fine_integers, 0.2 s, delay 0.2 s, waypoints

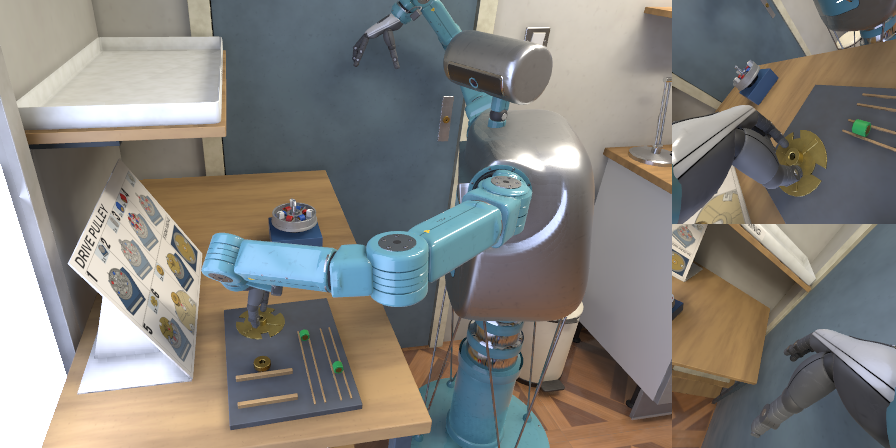R 418 -366 383, 0 0 -100, 100 0 0, 96, tips 15 -12 123, 21 106 124, 4 106 125. L 521 387 38, 0 0 -100, -5 100 0, 21, tips 15 -22 124, 15 -71 126, 7 -44 75. Base. Camera 215 1153 694, 17 -86 -48, -98 -21 2
41756,-36557,38313,-22212,-22210,3,9600,1504,-1200,12308,2121,10562,12426,405,10631,12533,52129,38704,3751,-797,31377,-50,2053,1473,-2215,12410,1529,-7150,12556,666,-4388,7464,0,0,0

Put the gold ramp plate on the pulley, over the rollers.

41752,-36555,38316,-22214,-22211,3,9600,1500,-1198,12309,2123,10560,12426,403,10630,12534,51987,38709,3051,-1066,31410,-104,1096,1526,-2834,12411,1534,-6308,12563,664,-4386,7472,-13,58,4
